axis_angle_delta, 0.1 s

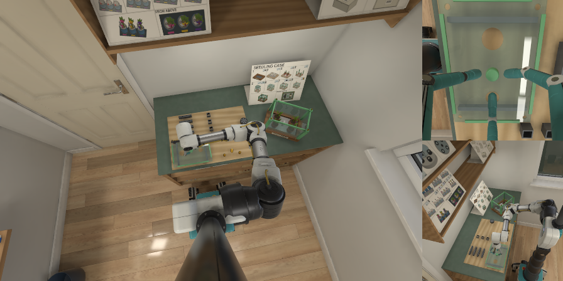R 406 64 82, 0 0 -100, 87 -49 0, 42, tips 0 -27 199, 24 14 199, -24 13 199. Base. Camera 32 -14 1162, 35 -6 -93, -17 -99 0

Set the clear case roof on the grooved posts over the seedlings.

position: 0.0 0.0 -0.1; rotation: 0.74 -0.63 0.23 0.1; gripper: 4.2; thumb: 0.0 0.0 0.0; index: 0.0 0.0 0.0; middle: 0.0 0.0 0.0
base: 0.0 0.0 0.0
